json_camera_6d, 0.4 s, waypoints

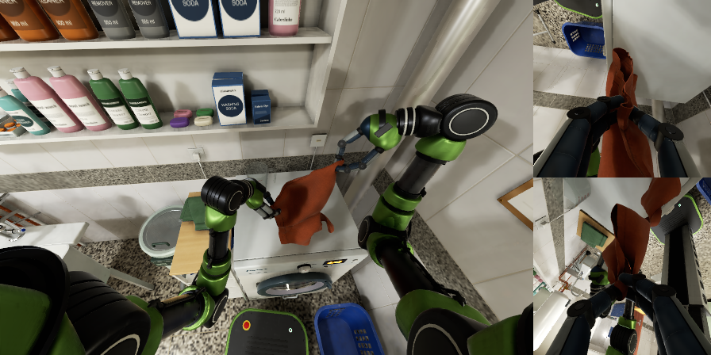R 191 -36 465, -62 61 49, 62 77 -18, 0, tips 0 -4 146, 12 4 147, -12 7 148. L 26 108 597, 60 53 60, -9 -70 70, 0, tips 0 10 146, 12 -6 147, -12 -5 148. Base. Head 5 48. Camera 1674, 0 -67 -75
{"right": {"position": [0.191, -0.036, 0.465], "rotation": [0.482, -0.187, 0.856, 0.615, 0.768, -0.178], "gripper": 0.000, "thumb": [0.000, -0.004, 0.146], "index": [0.012, 0.004, 0.147], "middle": [-0.012, 0.007, 0.148]}, "left": {"position": [0.026, 0.108, 0.597], "rotation": [-0.796, 0.474, 0.375, -0.087, -0.704, 0.705], "gripper": 0.000, "thumb": [0.000, 0.010, 0.146], "index": [0.012, -0.006, 0.147], "middle": [-0.012, -0.005, 0.148]}, "base": [0.000, 0.000, 0.000], "head": [0.086, 0.839]}

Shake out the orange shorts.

{"right": {"position": [0.242, -0.042, 0.474], "rotation": [0.653, -0.067, 0.754, 0.429, 0.854, -0.295], "gripper": 0.000, "thumb": [0.000, 0.030, 0.122], "index": [0.012, -0.021, 0.132], "middle": [-0.012, -0.022, 0.131]}, "left": {"position": [0.041, 0.078, 0.577], "rotation": [-0.861, 0.415, 0.293, -0.160, -0.769, 0.618], "gripper": 0.000, "thumb": [0.000, -0.026, 0.123], "index": [0.012, 0.020, 0.131], "middle": [-0.012, 0.024, 0.131]}, "base": [0.000, 0.000, 0.000], "head": [0.085, 0.839]}
